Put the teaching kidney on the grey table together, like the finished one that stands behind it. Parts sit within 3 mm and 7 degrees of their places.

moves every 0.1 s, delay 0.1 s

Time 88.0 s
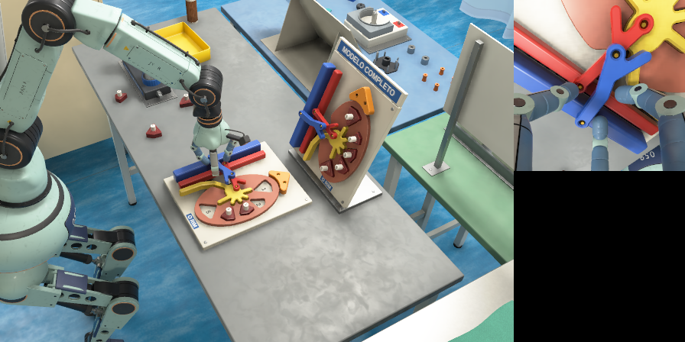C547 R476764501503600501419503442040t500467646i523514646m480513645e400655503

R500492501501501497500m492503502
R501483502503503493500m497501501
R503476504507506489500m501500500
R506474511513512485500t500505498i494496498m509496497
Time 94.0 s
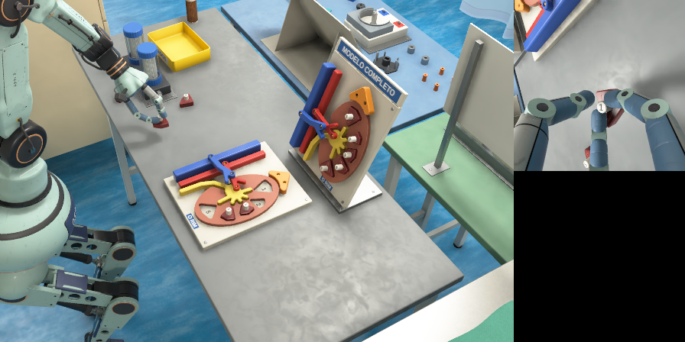C547 R441756540562575478437565543013t500485647i513507647m487507647e372645502

R550488479507487497500
R552490478504483497500
R550491477501479499500m504500498
R549493475499475500500
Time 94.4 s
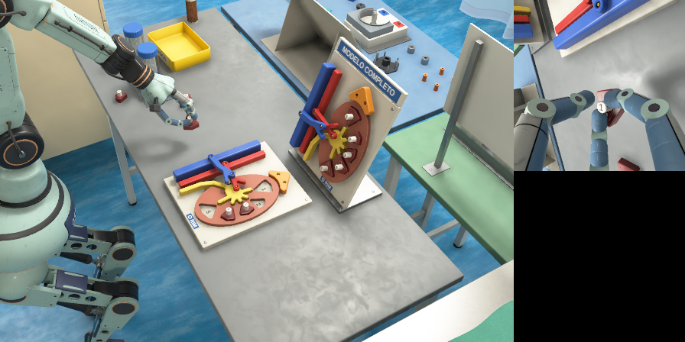C547 R461752532566575496430563534013t500485647i513507647m487507647e368645499

R546494473498472498500m504499498
R545495470497468496500
R542496469497465495500
R540496468498464493500
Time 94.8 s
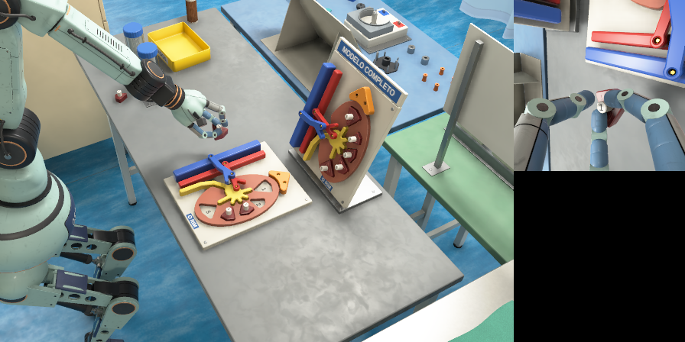C547 R482751519561574527425565492013t500485647i513507647m487507647e378647503

R534498468499464493500
R530500468500462494500
R526503470500461495500m505499499
R524505469499459495500
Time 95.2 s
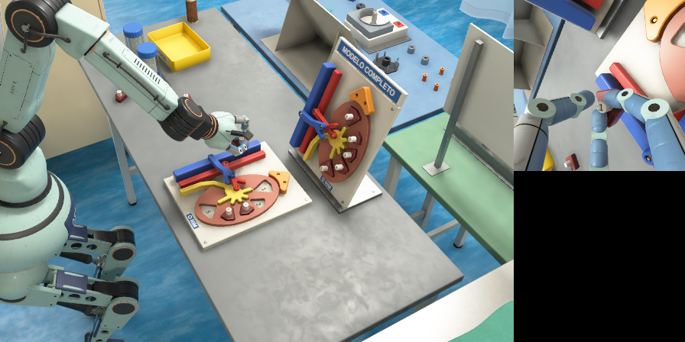C547 R494750508546571554443570457013t500485647i513507647m487507647e395653498

R523506469498461494500i496499498m505499498
R522509468497463494500
R521514469497473495500
R520518473498485496500
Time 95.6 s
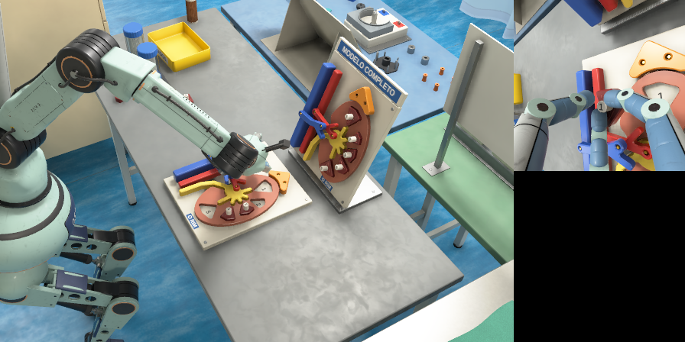C547 R504755492513571569483570431013t500485647i513507646m488507647e423675481

R514517484499494498500i495499499m504500498
R507515493500498500500
R502509499
hold
